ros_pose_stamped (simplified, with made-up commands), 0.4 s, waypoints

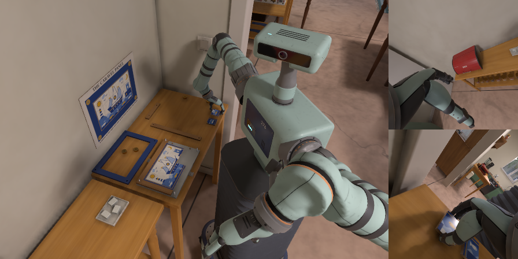R -10 -558 17, 0 0 -100, -78 63 0, 45, tips 13 10 105, 17 67 105, 3 68 105. L 377 413 576, 0 0 -100, -100 0 0, 81, tips 13 10 103, 18 -89 104, 3 -90 105. Base. Camera 511 601 1092, -23 -68 -70, -95 31 0
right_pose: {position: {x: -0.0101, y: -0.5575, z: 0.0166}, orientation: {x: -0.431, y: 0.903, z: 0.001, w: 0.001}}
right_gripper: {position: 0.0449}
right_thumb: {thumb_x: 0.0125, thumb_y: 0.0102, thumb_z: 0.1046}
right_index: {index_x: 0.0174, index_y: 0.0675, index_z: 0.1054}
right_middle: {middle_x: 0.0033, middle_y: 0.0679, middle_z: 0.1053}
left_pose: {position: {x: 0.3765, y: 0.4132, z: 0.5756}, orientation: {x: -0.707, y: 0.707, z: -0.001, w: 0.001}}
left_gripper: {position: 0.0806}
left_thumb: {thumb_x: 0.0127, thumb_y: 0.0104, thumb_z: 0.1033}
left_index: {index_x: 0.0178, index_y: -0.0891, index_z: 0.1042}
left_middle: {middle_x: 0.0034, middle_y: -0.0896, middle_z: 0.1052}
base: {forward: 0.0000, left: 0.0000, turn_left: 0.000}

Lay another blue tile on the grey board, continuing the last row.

right_pose: {position: {x: 0.0020, y: -0.5442, z: 0.0615}, orientation: {x: -0.428, y: 0.904, z: -0.001, w: 0.001}}
right_gripper: {position: 0.0301}
right_thumb: {thumb_x: 0.0137, thumb_y: 0.0312, thumb_z: 0.1006}
right_index: {index_x: 0.0169, index_y: 0.0527, index_z: 0.1025}
right_middle: {middle_x: 0.0035, middle_y: 0.0592, middle_z: 0.1033}
left_pose: {position: {x: 0.3773, y: 0.4138, z: 0.5752}, orientation: {x: -0.707, y: 0.707, z: 0.000, w: 0.000}}
base: {forward: -0.0003, left: 0.0006, turn_left: 0.000}
